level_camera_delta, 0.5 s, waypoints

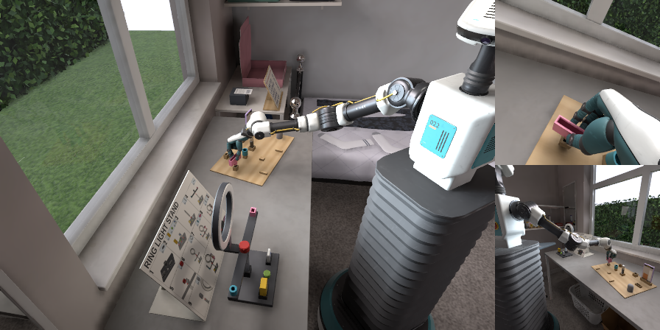R -105 912 1203, -11 97 -23, -89 0 45, 11, tips 15 31 126, 20 58 127, 0 56 125, -10 40 66, -21 39 59. Base. Camera 1002, -3 63 78, 100 4 0

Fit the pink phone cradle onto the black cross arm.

R515428326499483499489t500530489i500486495m504485491l499500499 B500500500
